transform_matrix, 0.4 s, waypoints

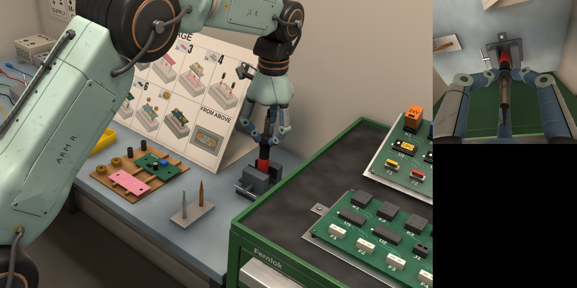R 549 113 143, -1 -1 -100, 89 -45 0, 19, tips 0 -17 146, 14 10 146, -16 9 146. Base. Camera -31 -481 641, 51 67 -54, 81 -59 3
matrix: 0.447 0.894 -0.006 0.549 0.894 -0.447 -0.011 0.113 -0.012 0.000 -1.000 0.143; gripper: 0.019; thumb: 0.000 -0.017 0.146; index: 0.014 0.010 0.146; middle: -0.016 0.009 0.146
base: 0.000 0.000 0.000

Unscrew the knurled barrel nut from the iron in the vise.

matrix: -0.405 0.914 -0.003 0.549 0.914 0.405 -0.013 0.112 -0.011 -0.008 -1.000 0.144; gripper: 0.004; thumb: 0.000 -0.003 0.139; index: -0.002 -0.003 0.136; middle: 0.003 0.000 0.135
